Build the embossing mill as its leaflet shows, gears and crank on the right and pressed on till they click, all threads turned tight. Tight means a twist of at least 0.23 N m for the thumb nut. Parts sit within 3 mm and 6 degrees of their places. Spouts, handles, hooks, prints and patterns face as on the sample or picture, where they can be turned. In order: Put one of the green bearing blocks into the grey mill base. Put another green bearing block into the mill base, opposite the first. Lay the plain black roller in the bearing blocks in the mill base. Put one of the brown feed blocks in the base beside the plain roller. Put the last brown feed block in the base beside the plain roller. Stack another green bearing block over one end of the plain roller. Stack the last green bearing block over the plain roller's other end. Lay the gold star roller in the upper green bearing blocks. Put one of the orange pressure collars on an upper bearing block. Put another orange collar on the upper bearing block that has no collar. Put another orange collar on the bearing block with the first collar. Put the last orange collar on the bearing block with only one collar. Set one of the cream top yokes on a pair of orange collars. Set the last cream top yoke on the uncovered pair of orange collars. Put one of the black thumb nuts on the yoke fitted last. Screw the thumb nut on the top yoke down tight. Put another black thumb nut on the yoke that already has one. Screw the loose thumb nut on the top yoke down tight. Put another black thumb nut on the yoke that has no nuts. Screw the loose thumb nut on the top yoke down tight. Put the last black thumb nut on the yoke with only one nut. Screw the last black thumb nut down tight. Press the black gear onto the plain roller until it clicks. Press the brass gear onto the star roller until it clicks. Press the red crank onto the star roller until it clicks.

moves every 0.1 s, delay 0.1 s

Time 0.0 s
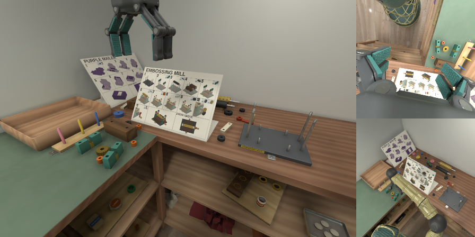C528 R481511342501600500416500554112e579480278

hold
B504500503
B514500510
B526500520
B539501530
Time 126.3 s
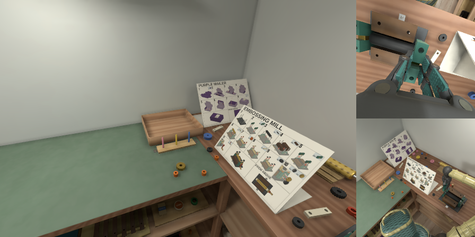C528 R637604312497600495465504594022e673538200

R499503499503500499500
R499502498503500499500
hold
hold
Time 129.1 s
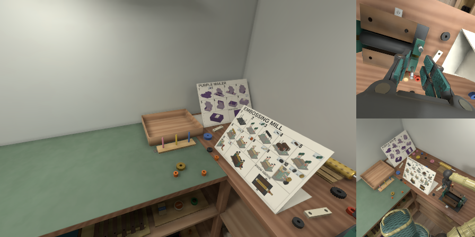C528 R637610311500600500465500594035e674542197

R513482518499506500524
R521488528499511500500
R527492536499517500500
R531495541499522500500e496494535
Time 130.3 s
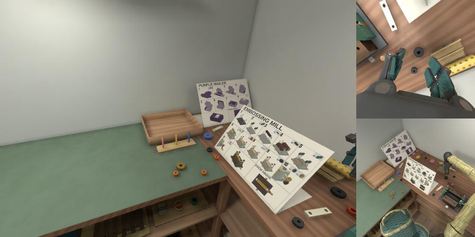C528 R672612360498600497555504583059e665538243

R529519544501526498500
R530518544501526498500
R530518544502526498500
R530517542502524498500
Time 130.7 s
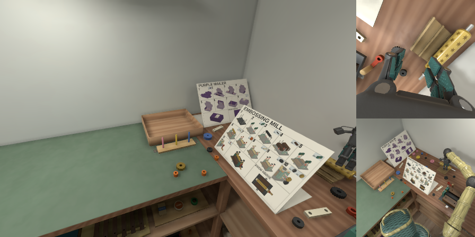C528 R683619376498600498580503560059e661543259

R528515538501521498500
R523514532501515498500
R517513525501509498500
R511509515501505498500
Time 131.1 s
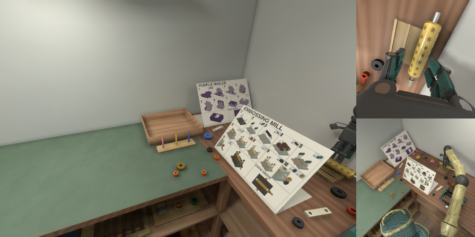C528 R694625391499600499593502537059e651555279

R506505508
R502502503
hold
R500500500
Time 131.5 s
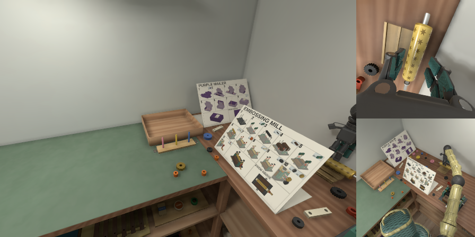C528 R697627395500600500594500534059e647560286

hold
hold
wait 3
R499507499501499499500
R499515498
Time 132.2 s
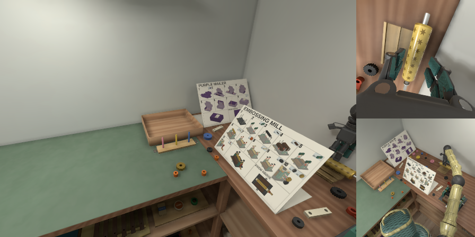C528 R697628395501600500594499535059e648560285

R499522497
R499525499500500499500
R499521500
R499514500
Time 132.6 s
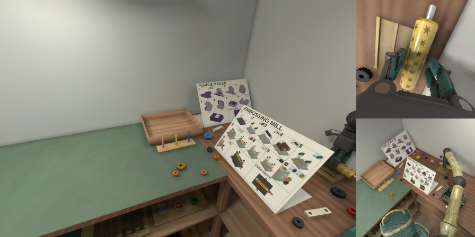C528 R697638394502600501594498535059e649564284

R499506499
hold
hold
R500499500500500500474
hold
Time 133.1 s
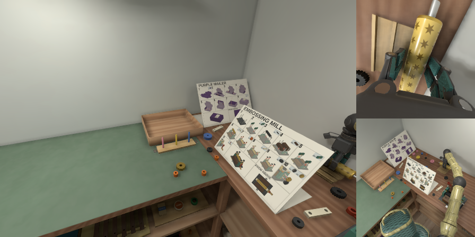C528 R697640394502600501594498535059e650564284

hold
hold
hold
hold
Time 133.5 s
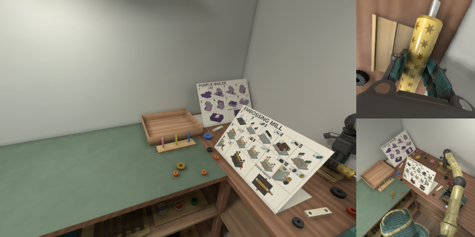C528 R697640394502600501594498535045e650565284

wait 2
R499496500
R499491500
R497484496
R494478490
